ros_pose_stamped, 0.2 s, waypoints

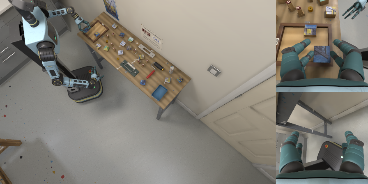R 300 -174 692, 33 77 -54, 36 -63 -69, 112, tips 19 -66 131, 19 66 131, -19 66 131, -19 -66 131. L 331 228 891, 35 -62 -71, -87 -49 1, 57, tips 19 36 131, 19 -37 131, -19 -29 132, -19 30 132. Base. Camera 550 -1070 2324, 5 32 -95, 95 -30 -5
right_pose: {position: {x: 0.3004, y: -0.1744, z: 0.6918}, orientation: {x: -0.872, y: -0.093, z: -0.236, w: 0.419}}
right_gripper: {position: 0.1117}
right_thumb: {thumb_x: 0.0186, thumb_y: -0.0659, thumb_z: 0.1311}
right_index: {index_x: 0.0186, index_y: 0.0658, index_z: 0.1312}
right_middle: {middle_x: -0.0186, middle_y: 0.0658, middle_z: 0.1312}
right_ring: {ring_x: -0.0186, ring_y: -0.0658, ring_z: 0.1312}
left_pose: {position: {x: 0.3312, y: 0.2280, z: 0.8912}, orientation: {x: 0.799, y: -0.464, z: 0.329, w: 0.195}}
left_gripper: {position: 0.0569}
left_thumb: {thumb_x: 0.0186, thumb_y: 0.0364, thumb_z: 0.1310}
left_index: {index_x: 0.0186, index_y: -0.0368, index_z: 0.1313}
left_middle: {middle_x: -0.0186, middle_y: -0.0292, middle_z: 0.1318}
left_ring: {ring_x: -0.0186, ring_y: 0.0299, ring_z: 0.1318}
base: {forward: 0.0000, left: 0.0000, turn_left: 0.000}

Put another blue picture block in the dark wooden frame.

right_pose: {position: {x: 0.3002, y: -0.1739, z: 0.6920}, orientation: {x: -0.872, y: -0.092, z: -0.234, w: 0.420}}
right_thumb: {thumb_x: 0.0186, thumb_y: -0.0658, thumb_z: 0.1312}
right_index: {index_x: 0.0186, index_y: 0.0657, index_z: 0.1312}
right_middle: {middle_x: -0.0186, middle_y: 0.0657, middle_z: 0.1312}
right_ring: {ring_x: -0.0186, ring_y: -0.0657, ring_z: 0.1312}
left_pose: {position: {x: 0.3330, y: 0.2272, z: 0.8853}, orientation: {x: 0.799, y: -0.463, z: 0.329, w: 0.195}}
left_gripper: {position: 0.0568}
left_thumb: {thumb_x: 0.0186, thumb_y: 0.0367, thumb_z: 0.1310}
left_index: {index_x: 0.0186, index_y: -0.0373, index_z: 0.1313}
left_middle: {middle_x: -0.0186, middle_y: -0.0149, middle_z: 0.1289}
left_ring: {ring_x: -0.0186, ring_y: 0.0162, ring_z: 0.1290}
base: {forward: -0.0003, left: 0.0004, turn_left: 0.000}
